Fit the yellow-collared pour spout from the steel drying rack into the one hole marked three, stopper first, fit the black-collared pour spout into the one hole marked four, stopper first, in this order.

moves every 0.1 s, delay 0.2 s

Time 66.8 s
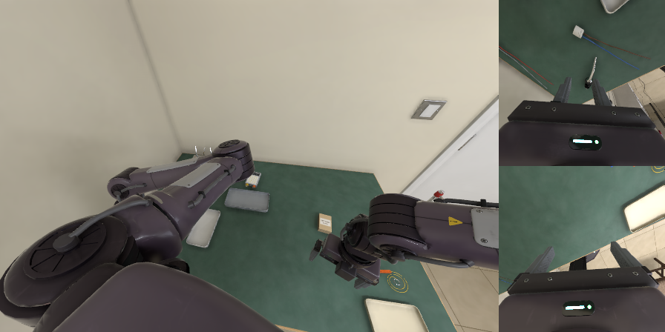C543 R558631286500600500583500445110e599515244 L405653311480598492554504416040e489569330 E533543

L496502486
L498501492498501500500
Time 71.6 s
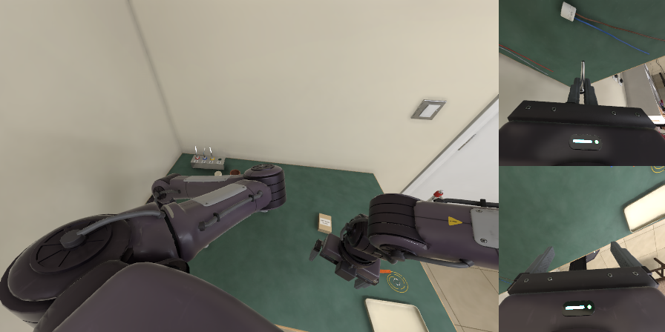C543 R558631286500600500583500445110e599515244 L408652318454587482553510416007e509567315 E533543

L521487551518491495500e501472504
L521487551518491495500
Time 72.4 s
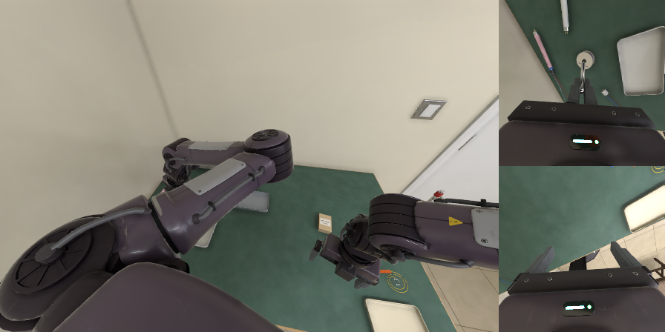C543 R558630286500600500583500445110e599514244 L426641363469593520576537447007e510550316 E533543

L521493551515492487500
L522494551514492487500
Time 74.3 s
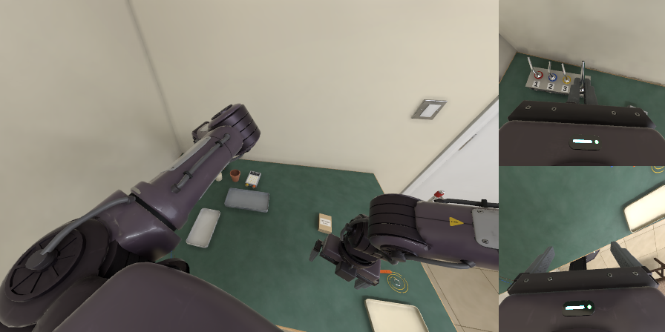C543 R558630286500600500583500445110e599514244 L456635434501570571600500499007e491545330 E533543

L501498498
hold
L500498498
hold
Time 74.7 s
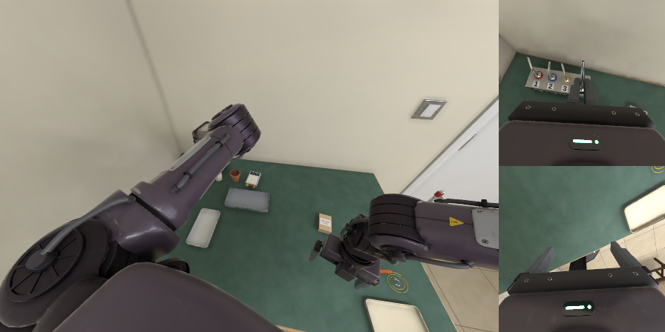C543 R558630286500600500583500445110e599514244 L456635434501570571600500499007e491545330 E533543

hold
L500503503
L500508508501500500500
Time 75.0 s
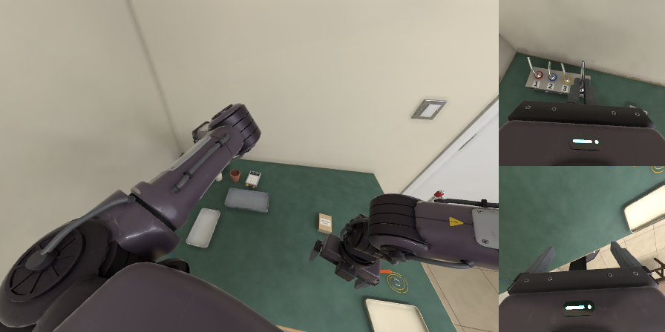C543 R558630286500600500583500445110e599514244 L456635434501570571600500499007e491545330 E533543

L500514514
L501517517
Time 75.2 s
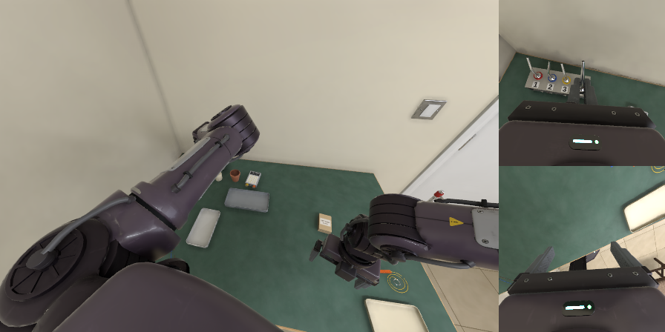C543 R558630286500600500583500445110e599514244 L456637436501570572600500499007e490547331 E533543

L500516516501500500500
L500514512e488524504
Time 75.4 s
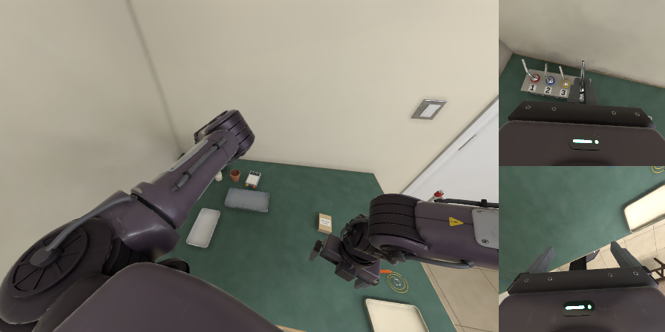C543 R558630286500600500583500445110e599514244 L456641440501570572600500499007e486551333 E533543

L500511506e493521501
L501509501501500500500
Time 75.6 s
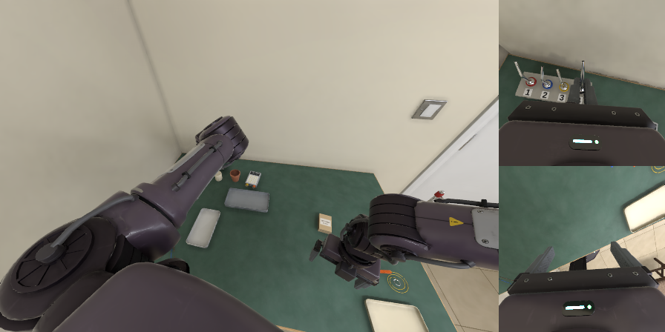C543 R558630286500600500583500445110e599514243 L456645443501569572600500499007e484556334 E533543

L501505499
L501503498
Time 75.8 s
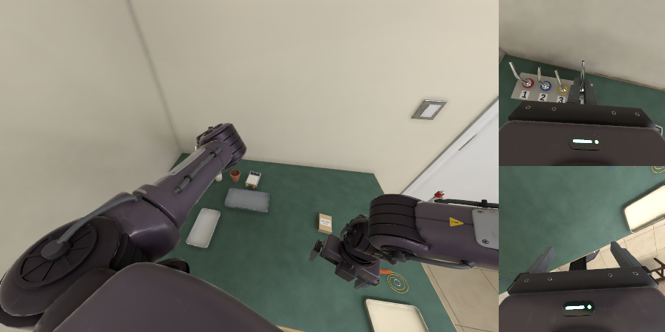C543 R558630286500600500583500445110e599514243 L456647444501569572600500499007e483559334 E533543

hold
L500500498
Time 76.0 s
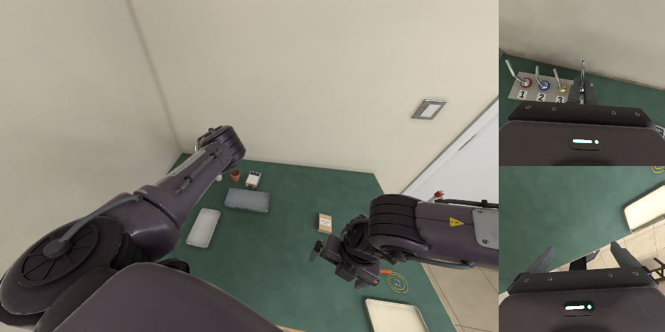C543 R558630286500600500583500445110e599514244 L457648444501569573600500499007e483559334 E533543

hold
hold
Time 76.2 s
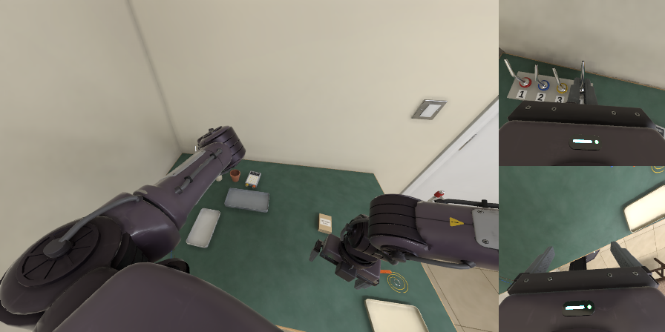C543 R558630286500600500583500445110e599514244 L457648444501569573600500499007e483560334 E533543

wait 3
L500499498
L500501498
L500503498
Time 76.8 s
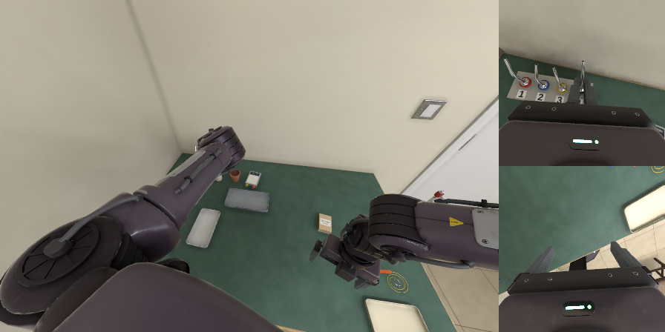C543 R558630286500600500583500445110e599514244 L456648444501569573600500499007e483560334 E533543

L500504498
L500504498
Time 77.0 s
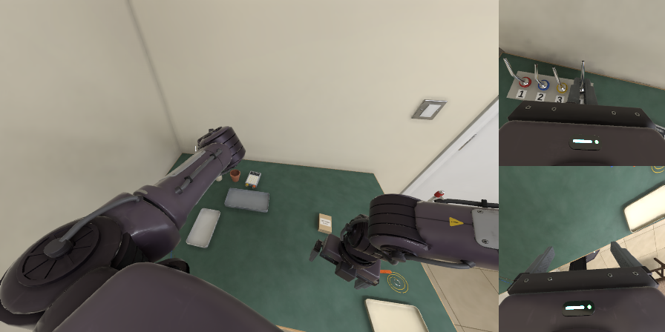C543 R558630286500600500583500445110e599514244 L456649444501569573600500499007e483560334 E533543

L500504498
L500503499
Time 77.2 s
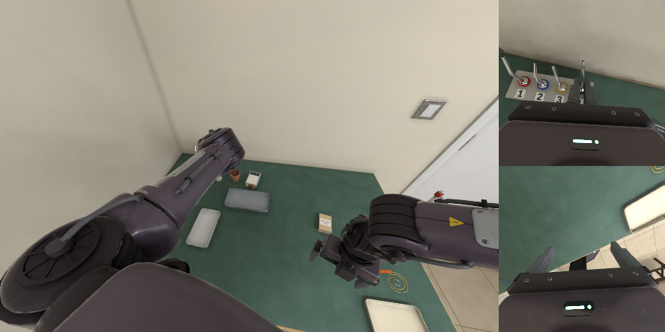C543 R558630286500600500583500445110e599514244 L456651444501569573600500499007e482561334 E533543

L500503499
L500503498
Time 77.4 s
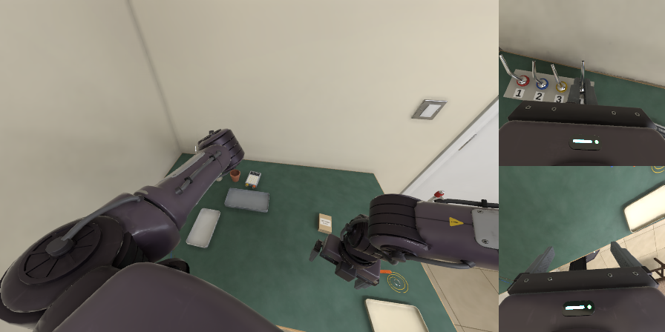C543 R558630286500600500583500445110e599514244 L456651444501569573600500499007e482562334 E533543

L501504498
L501504498e498510499
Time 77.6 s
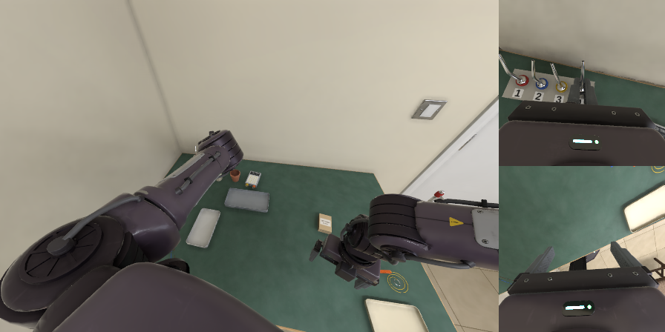C543 R558630286500600500583500445110e599514244 L456653444501569572600500499007e481563334 E533543

L500503498e499511498
L501503498e498510499
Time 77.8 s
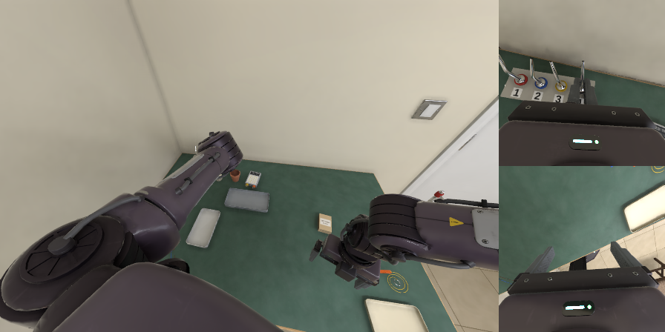C543 R558630286500600500583500445110e599514244 L456654444501569572600500499007e481565334 E533543

L501504498
L500503498
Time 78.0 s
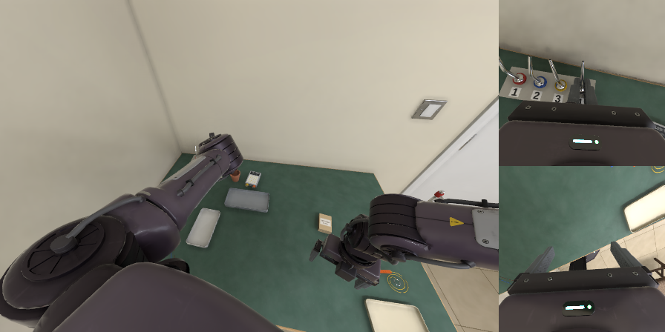C543 R558630286500600500583500445110e599514243 L456655444501569572600500499007e481566333 E533543

L499502498
L500501498
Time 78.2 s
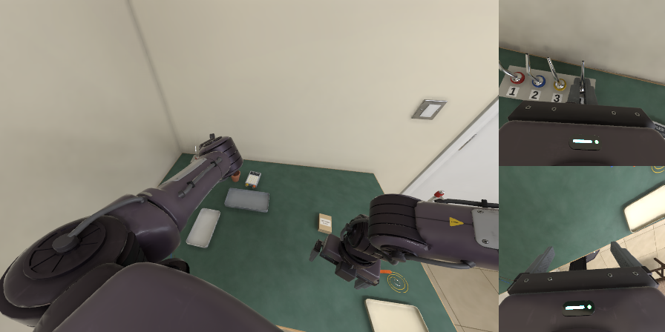C543 R558630286500600500583500445110e599514244 L456656444501569573600500499007e481567333 E533543

hold
hold
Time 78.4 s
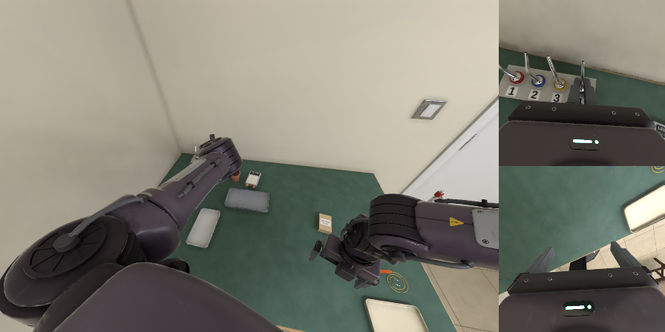C543 R558630286500600500583500445110e599514244 L456657444501569573600500499007e481567334 E533543

L501500498500500500521
hold
hold
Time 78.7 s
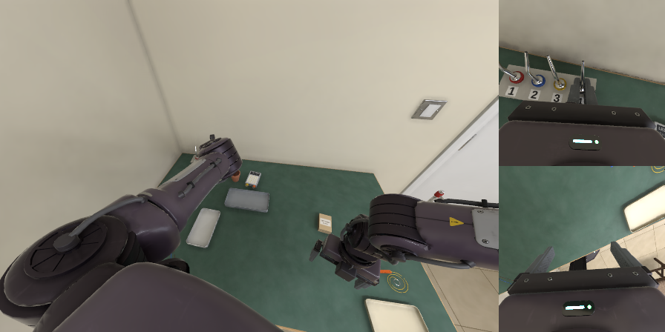C543 R558630286500600500583500445110e599514244 L456657444501569573600500499007e481567334 E533543

hold
hold
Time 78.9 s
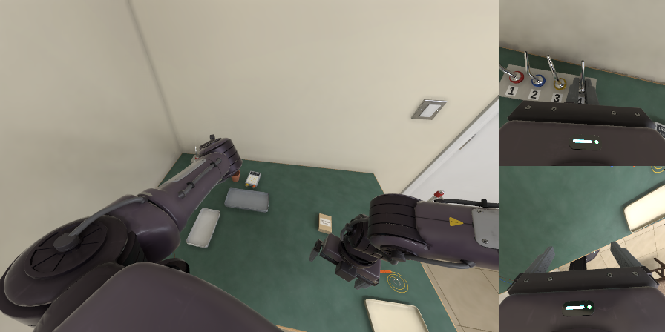C543 R558630286500600500583500445110e599514244 L456657444501569573600500499025e481568334 E533543

hold
L500495495
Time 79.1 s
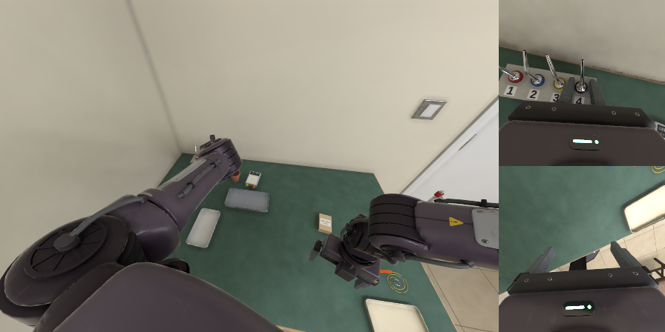C543 R558630286500600500583500445110e599514243 L456657444501569573600500499028e481568333 E533543

L500492490
L500487484
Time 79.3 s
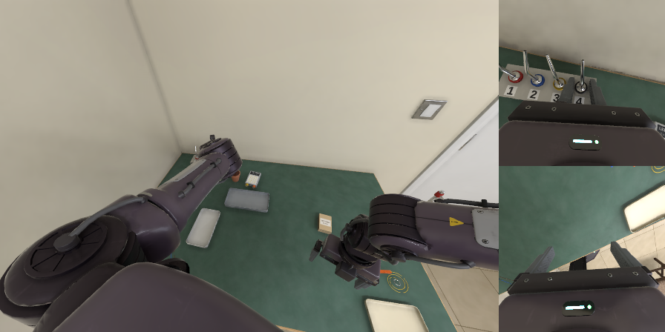C543 R558630286500600500583500445110e599514243 L456657443501569573600500499028e482567333 E533543

L500482479
L500477477
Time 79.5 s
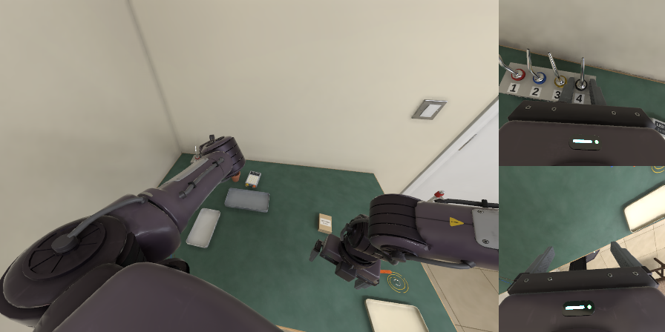C543 R558630286500600500583500445110e599514243 L456654440501569573600500499028e485564332 E533543

L500471476
L500466474500500500509
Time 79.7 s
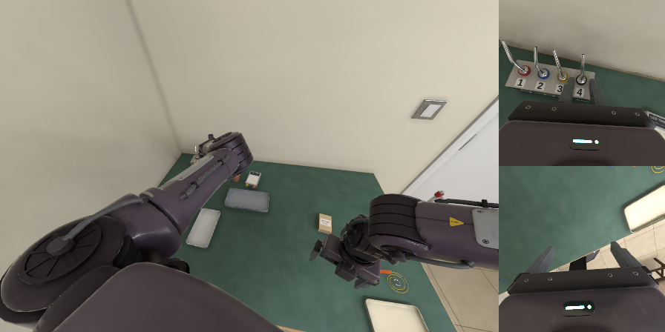C543 R558630286500600500583500445110e599514243 L456650435501569573600500499028e490560330 E533543

L500462472
L500464472500500500536
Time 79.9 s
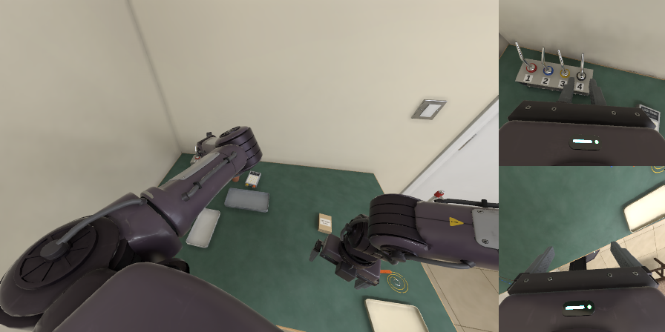C543 R558630286500600500583500445110e599514244 L456641428501569573600500499028e496554328 E533543

L500468475
L500476479499500500540
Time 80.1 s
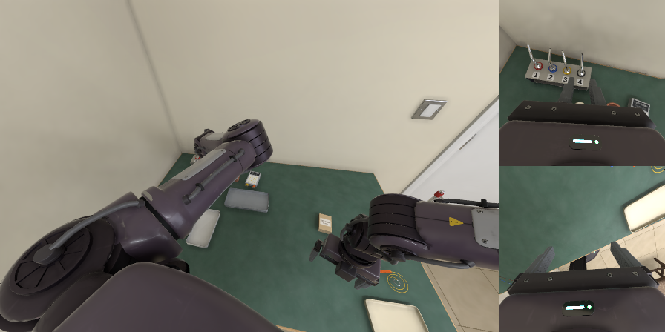C543 R558630286500600500583500445110e599514244 L456635424501568573600500499033e501548324 E533543

L500483485499500500527
L500490491
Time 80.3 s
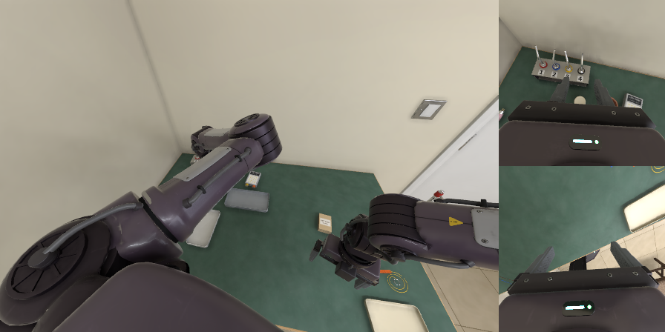C543 R558630286500600500583500445110e599514244 L456629420501569573600500499062e504545322 E533543

hold
hold
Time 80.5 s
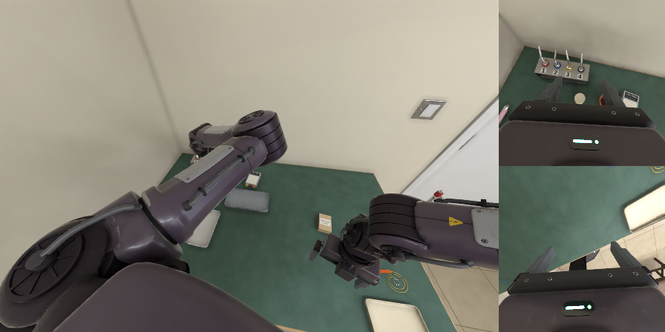C543 R558630286500600500583500445110e599514244 L456627418501569572600500499075e505543320 E533543

hold
hold
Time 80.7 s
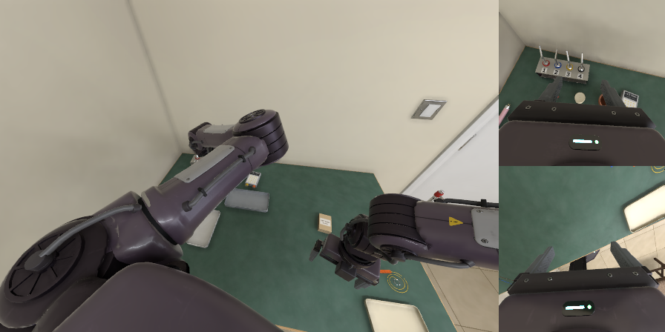C543 R558630286500600500583500445110e599514244 L456627417501569572600500499075e505543320 E533543

hold
hold
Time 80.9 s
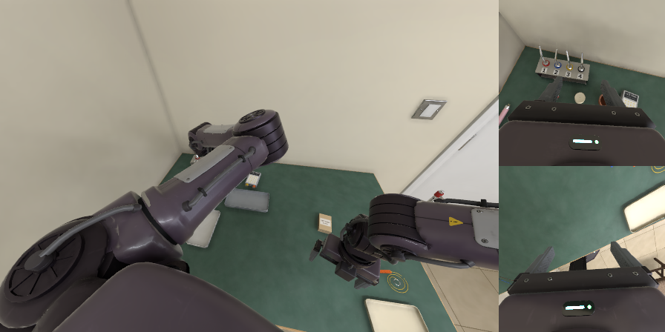C543 R558630286500600500583500445110e599514244 L456627417501569572600500499075e505543320 E533543

hold
hold
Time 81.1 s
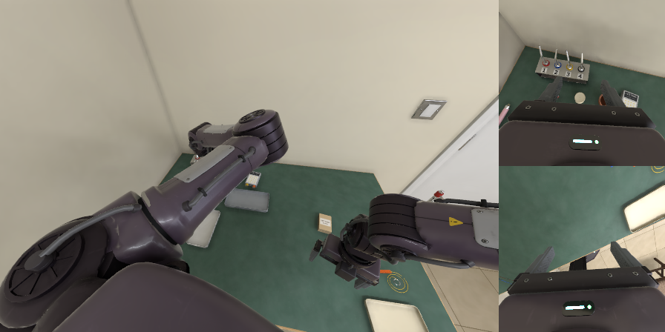C543 R558630286500600500583500445110e599514244 L456627417501569572600500499075e505543320 E533543

hold
hold
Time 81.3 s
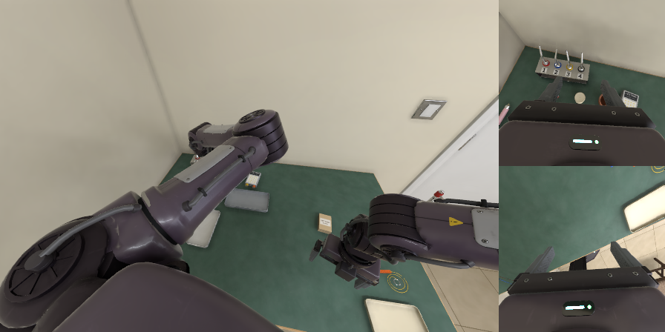C543 R558630286500600500583500445110e599514244 L456627417501569572600500499075e505543320 E533543

hold
hold
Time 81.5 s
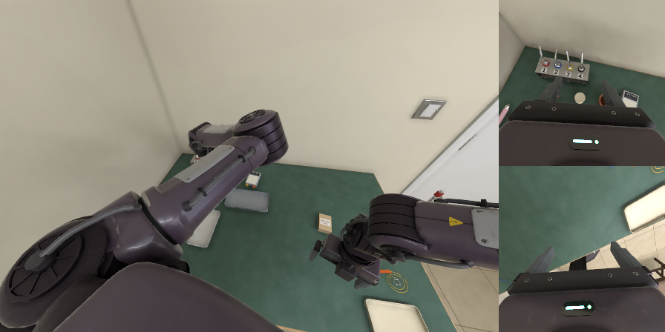C543 R558630286500600500583500445110e599514244 L456627417501569572600500499075e505543320 E533543

done
